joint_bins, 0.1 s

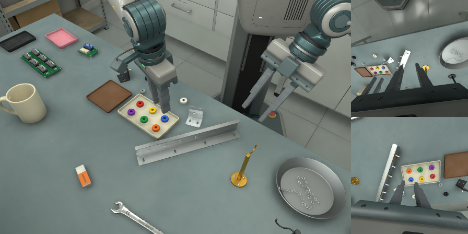R joints -46 126 41 108 117 -74 -92, 535 -370 91, -7 8 -99, -77 -64 0, 33. L joints 98 14 -85 104 89 -72 55, 566 -125 126, 18 -39 -91, 62 76 -20, 42. Torso joints 610. Camera 1026 -280 617, -65 -7 -76, -10 99 0

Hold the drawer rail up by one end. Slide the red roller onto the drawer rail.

131 120 126 132 124 125 119 65 124 131 127 137 115 136 125 84 128
